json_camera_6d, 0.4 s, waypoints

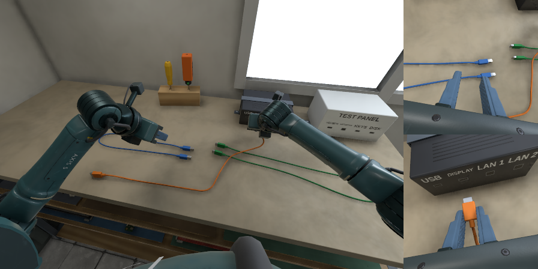R 218 -21 679, 13 14 98, 98 14 -15, 19. L -129 0 543, 32 22 92, 86 35 -38, 31. Base. Head 13 42. Camera 485, 0 -74 -67
{"right": {"position": [0.218, -0.021, 0.679], "rotation": [0.155, -0.981, 0.118, 0.979, 0.136, -0.152], "gripper": 0.019}, "left": {"position": [-0.129, 0.000, 0.543], "rotation": [0.409, -0.909, 0.075, 0.856, 0.354, -0.377], "gripper": 0.031}, "base": [0.000, 0.000, 0.000], "head": [0.220, 0.733]}

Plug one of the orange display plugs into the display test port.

{"right": {"position": [0.220, -0.032, 0.694], "rotation": [0.161, -0.980, 0.117, 0.977, 0.142, -0.158], "gripper": 0.000}, "left": {"position": [-0.186, 0.017, 0.537], "rotation": [0.608, -0.794, -0.006, 0.666, 0.514, -0.540], "gripper": 0.031}, "base": [0.000, 0.000, 0.000], "head": [0.220, 0.733]}
